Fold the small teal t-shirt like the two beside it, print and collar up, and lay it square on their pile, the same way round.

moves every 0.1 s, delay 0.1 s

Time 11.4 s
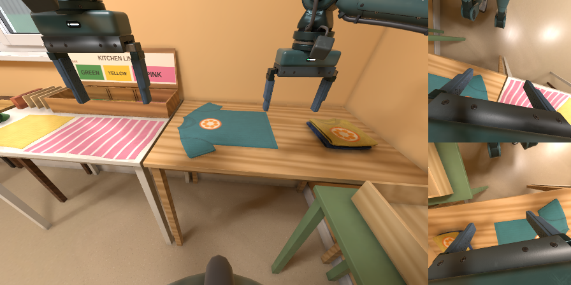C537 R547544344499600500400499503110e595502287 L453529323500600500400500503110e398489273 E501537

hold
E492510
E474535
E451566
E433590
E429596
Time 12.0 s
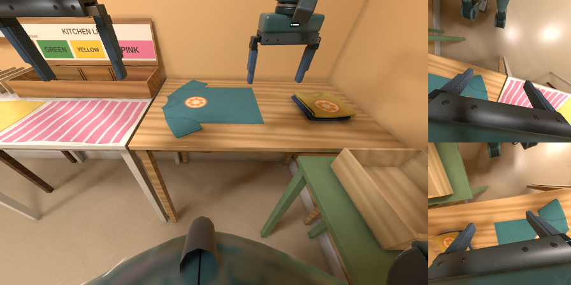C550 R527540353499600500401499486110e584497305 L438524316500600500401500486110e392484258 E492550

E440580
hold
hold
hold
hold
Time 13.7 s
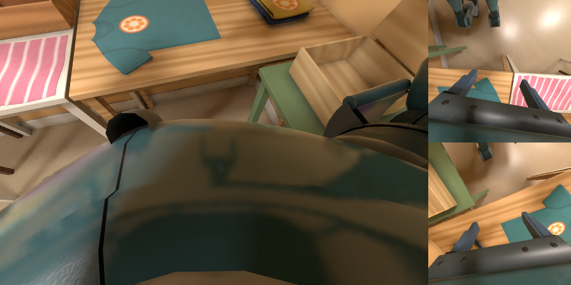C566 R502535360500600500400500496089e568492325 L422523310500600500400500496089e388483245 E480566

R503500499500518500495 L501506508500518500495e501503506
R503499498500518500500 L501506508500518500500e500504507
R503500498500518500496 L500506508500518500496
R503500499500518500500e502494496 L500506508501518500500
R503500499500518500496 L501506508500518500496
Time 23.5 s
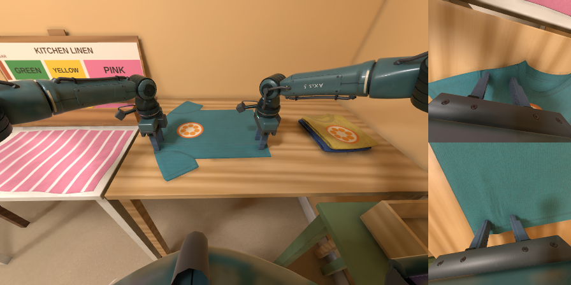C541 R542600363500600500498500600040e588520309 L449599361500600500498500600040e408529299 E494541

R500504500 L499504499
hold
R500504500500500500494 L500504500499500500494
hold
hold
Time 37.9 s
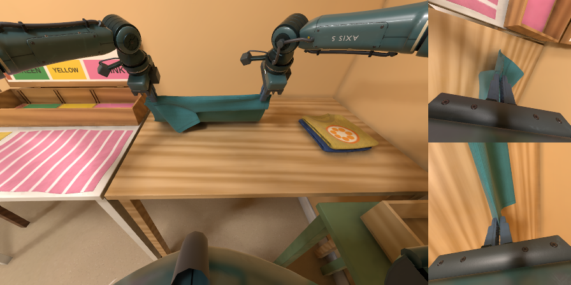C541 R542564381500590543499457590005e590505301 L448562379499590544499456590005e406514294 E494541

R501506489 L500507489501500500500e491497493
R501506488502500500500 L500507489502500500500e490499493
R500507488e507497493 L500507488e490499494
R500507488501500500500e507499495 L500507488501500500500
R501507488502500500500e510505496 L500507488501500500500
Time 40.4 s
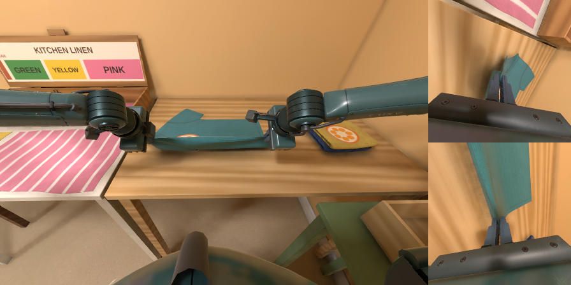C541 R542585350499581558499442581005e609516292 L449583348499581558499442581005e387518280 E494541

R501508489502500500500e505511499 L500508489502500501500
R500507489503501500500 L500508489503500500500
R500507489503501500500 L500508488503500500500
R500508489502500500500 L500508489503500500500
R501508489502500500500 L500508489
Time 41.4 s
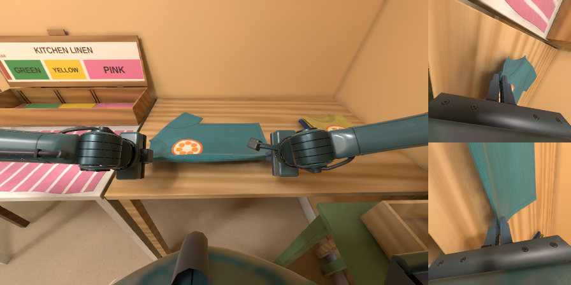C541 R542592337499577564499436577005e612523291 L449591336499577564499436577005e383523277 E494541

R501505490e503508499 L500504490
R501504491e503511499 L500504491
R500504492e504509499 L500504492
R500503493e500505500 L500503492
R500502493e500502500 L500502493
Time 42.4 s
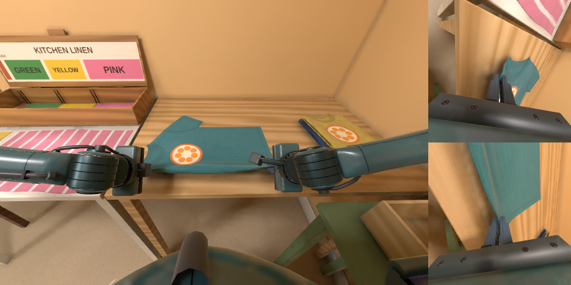C541 R543596330499577564499436577005e614528291 L449594328499577564499436577005e381524276 E494541

hold
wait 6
R501500500501500500517 L500500500500500500517
hold
R500500500500500500500
hold
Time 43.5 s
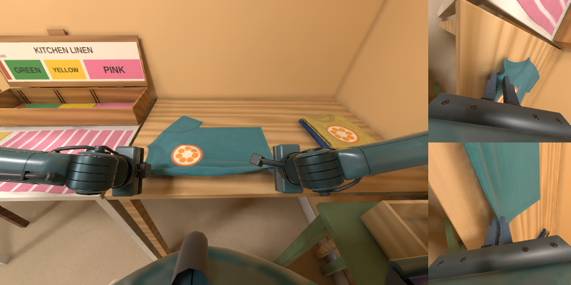C541 R543596330499577564499436577005e614528291 L449594328499577564499436577022e381524276 E494541

hold
hold
hold
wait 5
R500500499 L500500499
R500500498498500500500 L501499497499500500500
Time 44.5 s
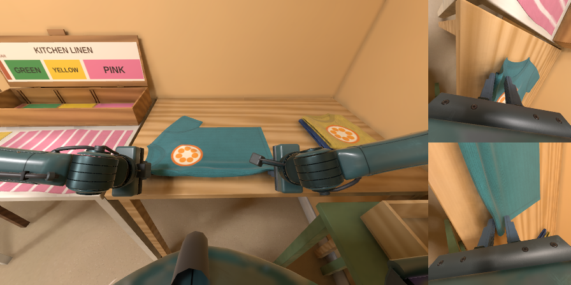C541 R543596330499577564499436577022e614528291 L449594328499577564499436577022e381524276 E494541

R500499496 L501498494497500500500
R500499497498500500500 L501496492495500500500
L501496491495500500500
hold
L500499498
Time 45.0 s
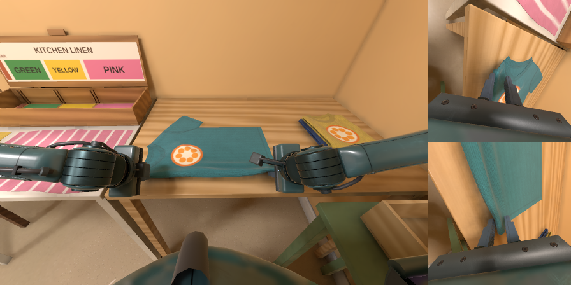C541 R543595329499579562499438579022e614528290 L449593325499581559499441581022e381523275 E494541

hold
hold
R501499498498500500500 L500500499498499500500
R502499496496500500500 L500499498496499500500
R503498495493500500500 L499498496494500500500
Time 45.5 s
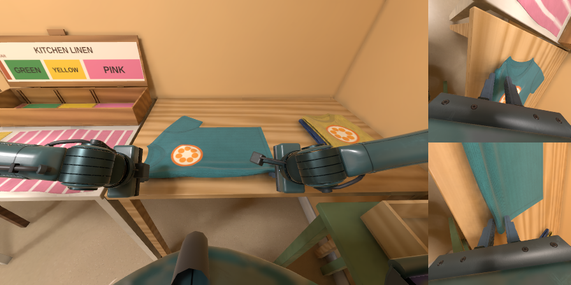C541 R543595328499580560499440580022e615527290 L449593324498583556498444583022e381522275 E494541

R505497493490500499500 L499497493492500500500
R506495492488500499500 L499496493489500499500
R505493492487499499500 L499494494488500499500
R505492493487499500500 L499492496489500500500
R505491494488500500500 L499491497489500500500
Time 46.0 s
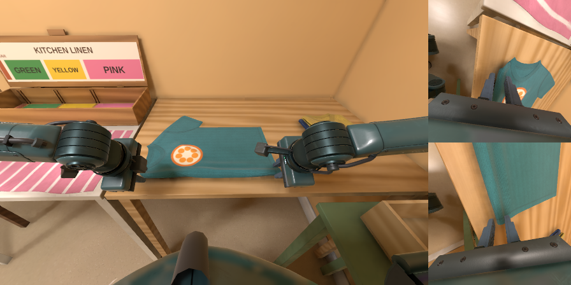C541 R546592324499591541498459591022e617524285 L449590321499592540498460592022e381518274 E494541

R505491494489500500500e500491495 L499490498489500500500
R504489495489500499506 L499489499490500500506
R503487496489500499500 L499487500490500500500
R502486498490500500508 L499486501490500500512e505491502
R501485501491500500500 L499486502491500500500e505491502
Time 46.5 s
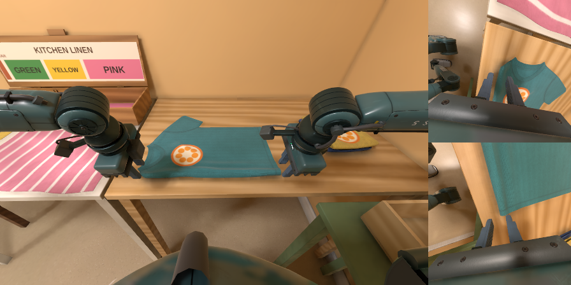C541 R548585322500598522498478598034e617520284 L448583320499598521498479598034e383514274 E494541

R501485503491500499506 L500485505492500500506
R500483506491500499500 L500484507492499500500
R500483507491500500505 L499484509492499500505
R499483508492500500500 L500484509492500499500
R499485508493500500505 L500486508493500499505
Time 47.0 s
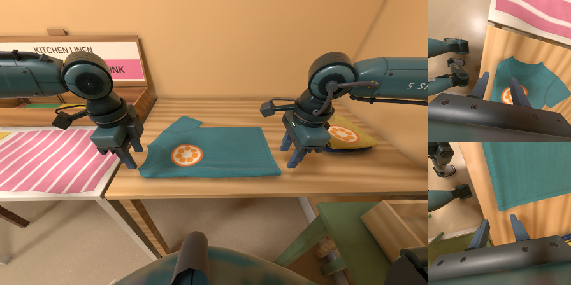C541 R548577325500600507498493600045e614517286 L448575324500600507497493600045e386512277 E494541

R499488507495500500500 L500490507495500500500
R499492506497500500500 L500493506497500500500
R500496503 L500496503
R500499501
hold
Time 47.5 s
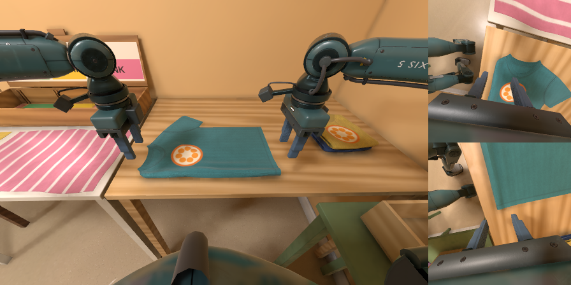C541 R547572328500600500498500600050e611515289 L448571326501600500498500600050e389511279 E494541

hold
L500500500 B504500500
B516500500
B532500500
B545500500
B550500500
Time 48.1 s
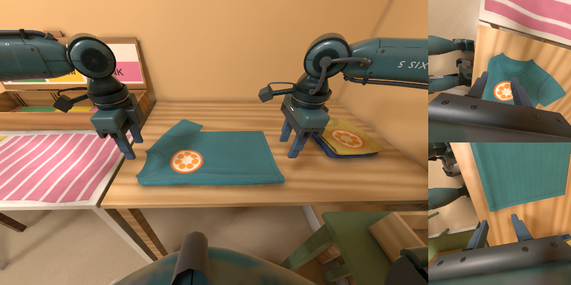C541 R547572328500600501498500600050e611515289 L448571326501600501497499600050e389511279 E494541

B547500500
B535500501
B518500501
R500499498500500500500
hold
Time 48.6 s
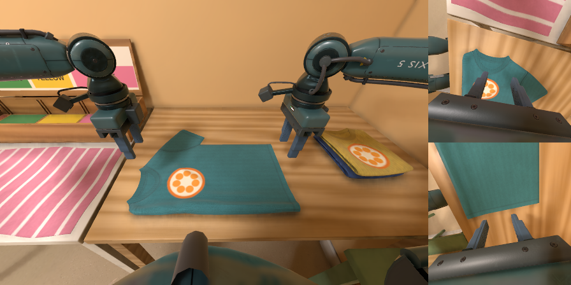C541 R547573328500600500498500600050e611515288 L448571326501600500497500600050e389511279 E494541

hold
hold
hold
hold
R500502504 L501502504
R499504508 L503505508
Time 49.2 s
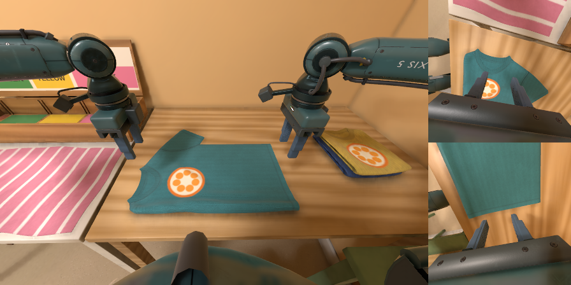C541 R547573328500600500498500600050e611515289 L448571326501600500497500600050e389511280 E494541

R498508513 L505508512
R498510516 L505510515
R498513517 L506513517
R498514517 L506515517500501500500
R498515515 L504515515
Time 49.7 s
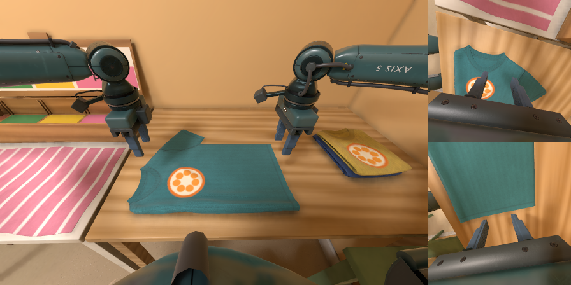C541 R546578336500600500498500600050e607517294 L451576334501600500498500600050e394514286 E494541

R498515514 L504516513
R498516511 L503516510
R499517509500501501500 L502517509e507505507
R499518507 L500518507
R499519506500500500500 L500519505500500501500
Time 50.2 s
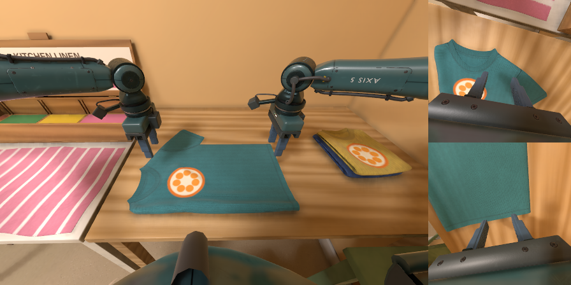C541 R546587342500600500499500600050e605520298 L453585340500600500498500600050e398518290 E494541

R499519505e496504505 L499519504
R500518503e497504504 L500518503
R500514502e498504503 L500515502
R500511501 L500511501
L500505500
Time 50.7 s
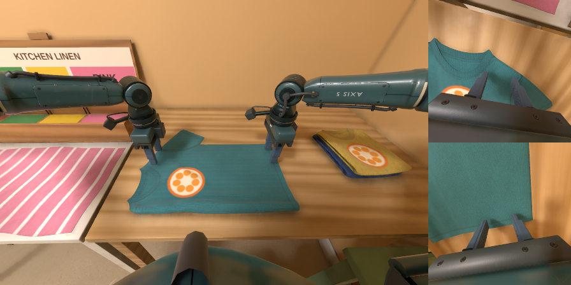C541 R546596344500600500498500600050e603523300 L453595342500600500498500600050e399522292 E494541

hold
R500500500
hold
L500500500
R500503500 L500503500
R500506500 L500506500
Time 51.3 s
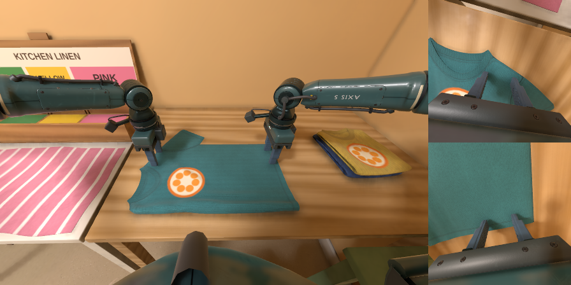C541 R546597344500600500498500600050e603523300 L453596342500600500498500600050e399522292 E494541

R500508500 L500508500
R500508500 L500508500
R500507500 L500507500
R500506500 L500506500
R500507500
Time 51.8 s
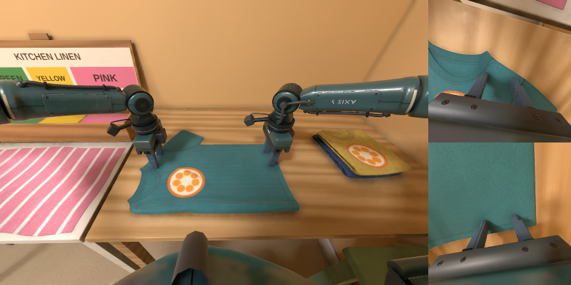C541 R546600344500600500498500600050e603525301 L453599342500600500498500600050e399524293 E494541

R500505500
L500505500
R500504500 L500504500
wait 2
R500504499500500500495 L500504500500500500496
L500504499
R500503499
hold
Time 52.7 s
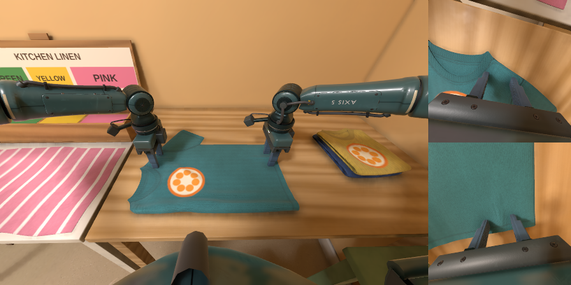C541 R545600344500600500498500600046e603525300 L453599342500600500498500600046e399524293 E494541

L500503499
hold
R500504499499500500497 L500503498500500500496
R500504498
R500503498 L499504499
hold
L499504499
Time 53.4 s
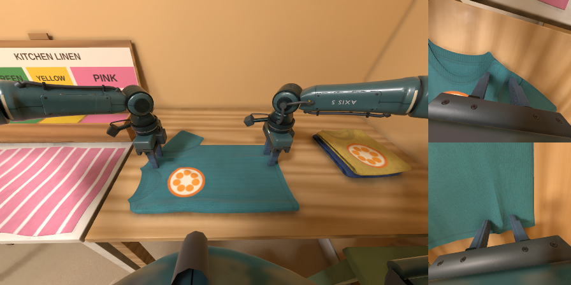C541 R545600343500600500498500600043e603525300 L453599341500600501498499600042e399524293 E494541

R501504498 L499503499
R501504498500500500496 L499503499499500500497
L499504498499500500497
R500503498
hold
R500504499
L500503498
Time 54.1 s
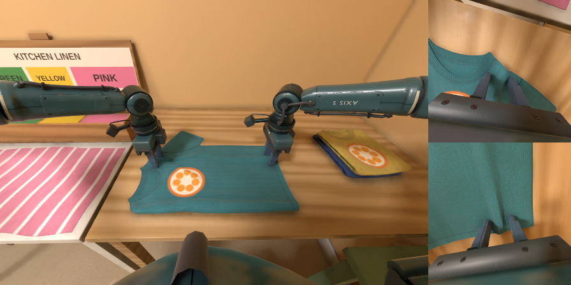C541 R545600343500600500498500600039e604525300 L453599341500600500498500600039e399524292 E494541

R501504498499500500496 L500503498500500500496
L499504498
R500504498 L499504499
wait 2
R501504498 L499504498
R501503498500500500497 L499503498499500500496
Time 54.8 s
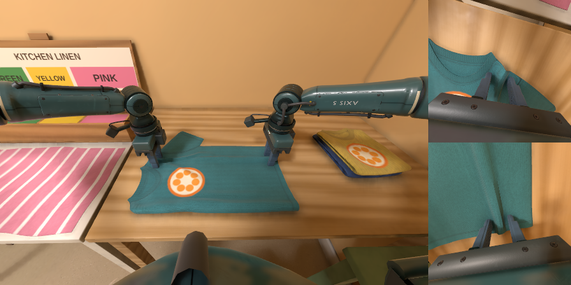C541 R545600343500600500498500600035e604525300 L453599341500600501498499600035e398524292 E494541

R500504498 L499504498
hold
hold
R501504498
L500504498
R500503498499501500496 L500504498500500501497
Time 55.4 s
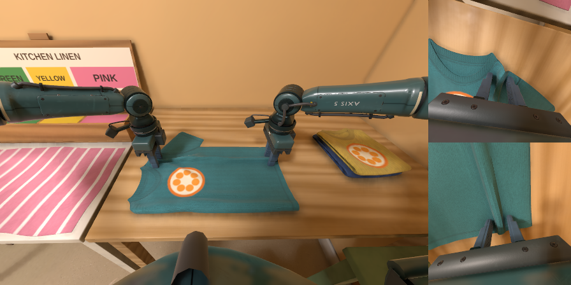C541 R545600342500600501498499600032e604525300 L453599340500600500498500600031e398524292 E494541

L499503498
R500504498 L499504498
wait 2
R501504498 L499503498
R501503498499500500496 L499504498499500500496
R501504498
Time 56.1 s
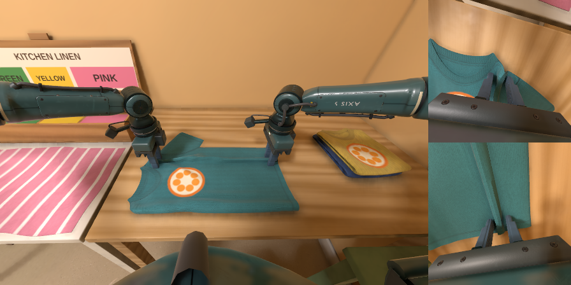C541 R545600341500600500499500600024e604525299 L453599339500600501498499600028e398524292 E494541

hold
L499504499
R501504498
L500503499
R501504498500500500497 L500504498500500500496
hold
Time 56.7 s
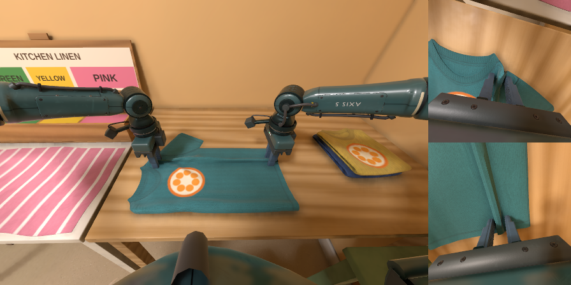C541 R545600341499600500499500600022e605525299 L453599339500600501498499600024e397524292 E494541

R501504498 L499503498
R500504499499500499500
R501504498 L500504499
hold
R501503498499500500496 L499503498499500500497
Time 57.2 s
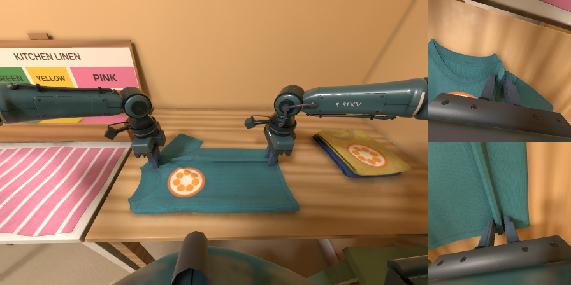C541 R545600341500600500499500600021e605525299 L453599339500600501498499600020e397524291 E494541

R500504498
L500504498
hold
R501504498
L500504498
R500503498500500500496 L500503498500501501496
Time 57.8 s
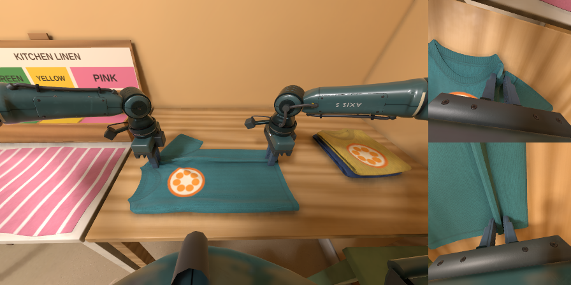C541 R546600340500600500499500600017e605525299 L453599338500600500498500600017e397524291 E494541

R500504498 L499504498
R501504498 L499504499499500500500
L499503499
hold
R501504498 L499504498
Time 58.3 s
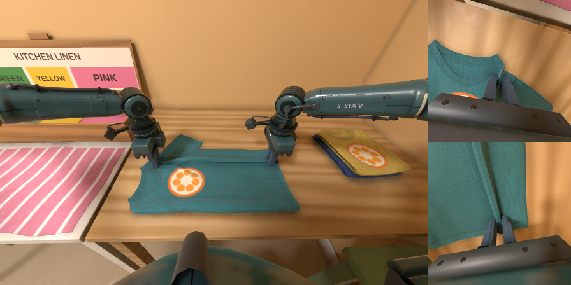C541 R545600340500600501498499600013e605525299 L453599338500600500499500600013e397524291 E494541

R501504498499500500497 L499504498500500500497
R501503498499500500497 L499504498500500500497
R501504498
hold
L499503498
hold
